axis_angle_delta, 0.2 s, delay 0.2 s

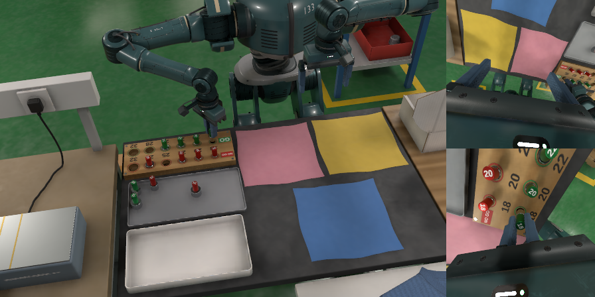R 272 -288 68, -1 0 -100, -84 -55 1, 16. L 416 23 314, 0 0 -100, 0 -100 0, 110. Base. Camera 1358 -334 1097, -70 5 -72, 15 99 -7

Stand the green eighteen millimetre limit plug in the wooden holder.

right position: 0.1 0.1 -0.5; gripper: 1.0
base: 0.0 0.0 0.0
